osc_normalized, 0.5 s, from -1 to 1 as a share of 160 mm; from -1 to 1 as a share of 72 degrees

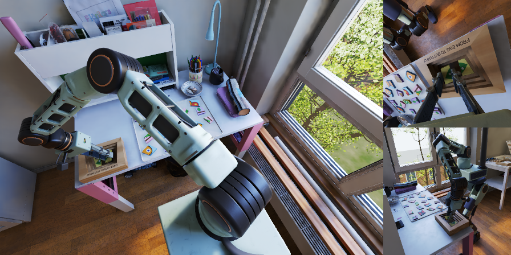R 431 342 48, 4 -34 -94, 19 92 -33, 25. Base. Head -22 55. Camera -13 108 728, 53 -21 -82, -37 -93 0

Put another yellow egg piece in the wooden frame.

[-0.011, 0.005, -0.021, 0.000, 0.000, 0.000, 0.68, 0.000, 0.000, 0.000, 0.000, 0.000]
